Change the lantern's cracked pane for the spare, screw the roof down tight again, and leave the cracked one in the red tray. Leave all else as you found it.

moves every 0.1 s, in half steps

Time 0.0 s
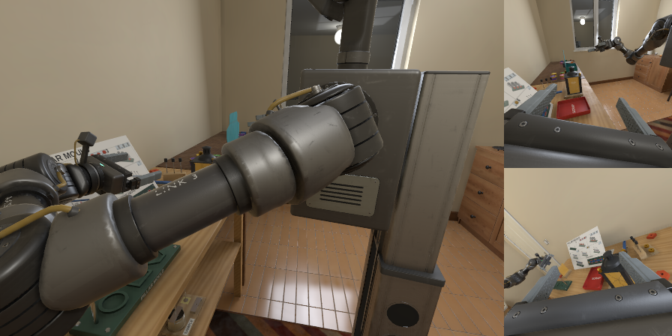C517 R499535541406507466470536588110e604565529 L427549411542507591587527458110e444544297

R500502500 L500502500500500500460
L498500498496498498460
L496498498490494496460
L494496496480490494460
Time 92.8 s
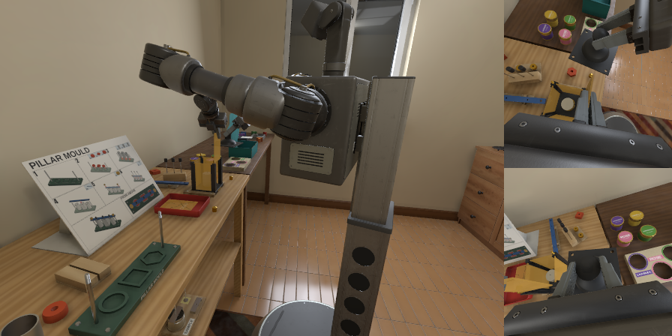C517 R468556569429568517523501597041e561495600 L462553533512579560598500481003e438488432

L502504500502500500500
L500504496506500500500
L500506492508500498500
L498508492508500498500
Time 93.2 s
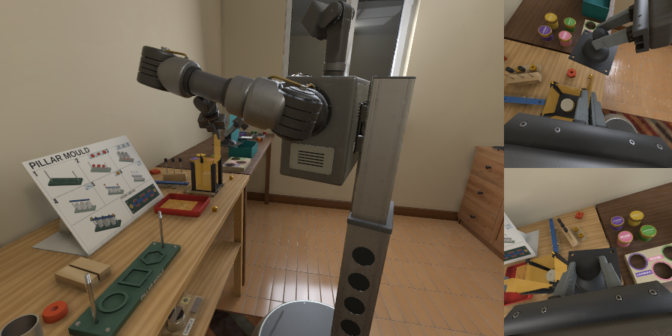C517 R468556569429568517523500597041e561495600 L462554532512577563598500481003e437490430

L498510492508500498500
L500510494506500498500
L500506496504500500500
L500502498
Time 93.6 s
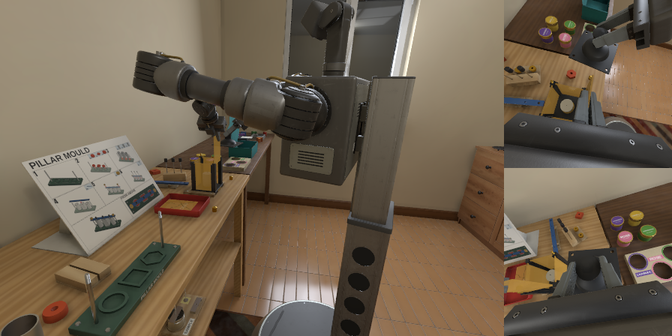C517 R468556569429568517523501597041e561495600 L462555531513574566598500481003e435493427

hold
hold
L500520500
L500540498e498514504
L500558498e496526504
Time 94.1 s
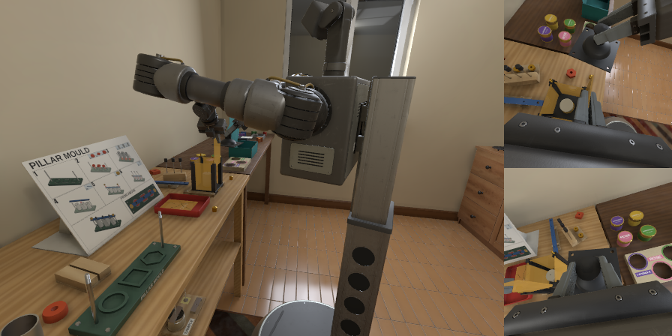C517 R468556569429568517523501597041e561495600 L462559531513575566598500481003e434495428

L500562498
L500566500
L500566500
L500566498
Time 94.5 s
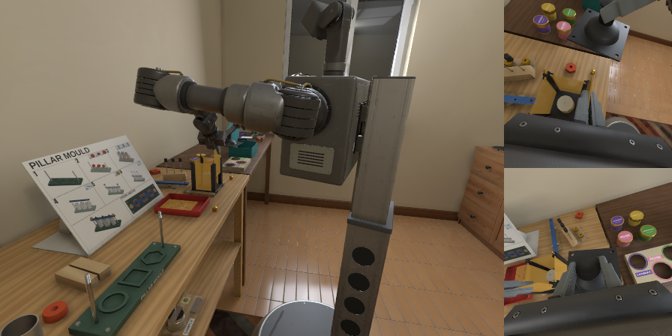C517 R468556569429568517523501597041e561495600 L462572531512574566598500481003e433504429

L500564498
L500552498
L500540498
L500526500
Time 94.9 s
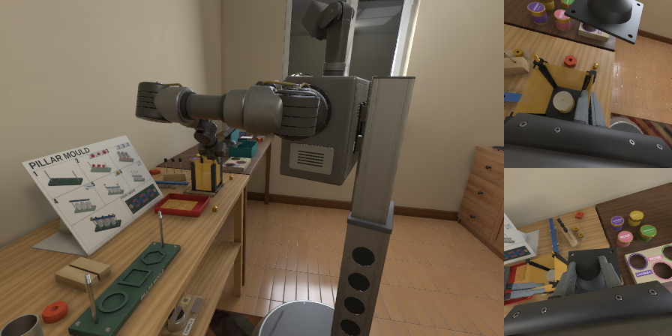C517 R468556569429568517523501597041e561495600 L462582531513574566598500481003e433512429

L500520500
L500512500
L500506498
hold
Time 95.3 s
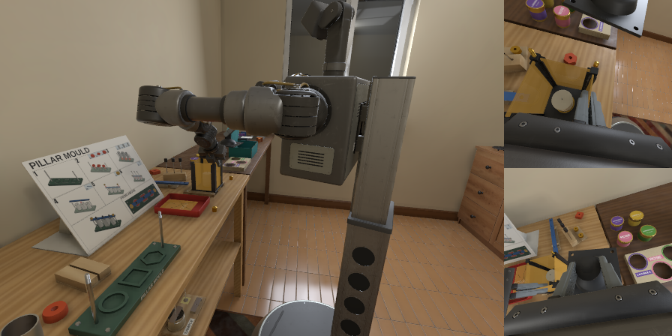C517 R468556569429568517523501597041e561495600 L462585531512574566598500481003e433514430

hold
hold
L500502500500500500520
hold
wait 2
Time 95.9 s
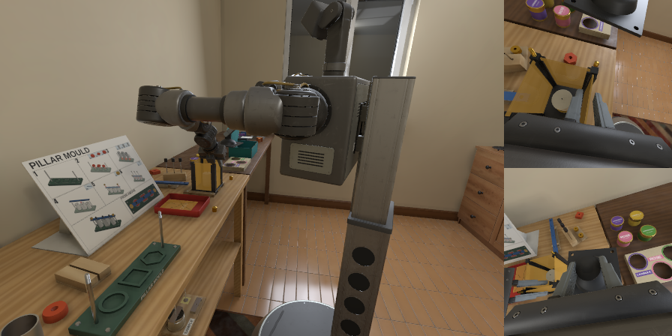C517 R468556569429568517523501597041e561495600 L462585531512574566598500481023e433514430

hold
hold
L500492498
L500472496
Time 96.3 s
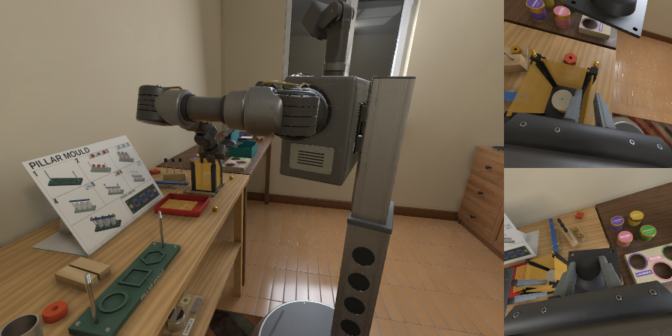C517 R468556569429568517523501597041e561495600 L462584531512574566598500481023e433514429

R498502490 L500450490498500500513
R494504474500496500500 L500436482496498500500e498436484
R486506452500492500500 L502432462490494496500e500424480
R478508434500488500500 L504440434480486494500e502416472
